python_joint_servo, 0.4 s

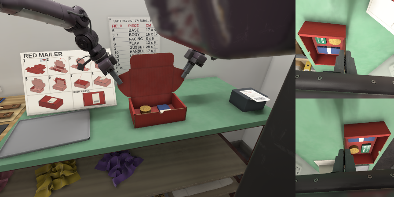R joints 45 39 -48 77 -77 -7 19, 526 -154 162, 3 50 -87, -100 1 -3, 2. L joints 62 47 -79 82 -60 8 30, 526 158 163, 4 -50 -87, 100 3 3, 2. Torso joints 928. Base. Camera -144 192 434, 85 -21 -48, -24 -97 0
right.servo_j([0.779, 0.689, -0.836, 1.337, -1.337, -0.127, 0.336])
right.gripper.move(0.002)
left.servo_j([1.087, 0.825, -1.379, 1.427, -1.052, 0.142, 0.532])
left.gripper.move(0.002)
torso.move(0.928)
base.move(0.000, 0.000, 0.000)

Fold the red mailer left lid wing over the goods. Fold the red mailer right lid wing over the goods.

right.servo_j([0.667, 0.754, -0.778, 1.488, -1.242, -0.181, 0.512])
right.gripper.move(0.000)
left.servo_j([0.954, 0.941, -1.301, 1.656, -0.903, -0.054, 0.840])
left.gripper.move(0.000)
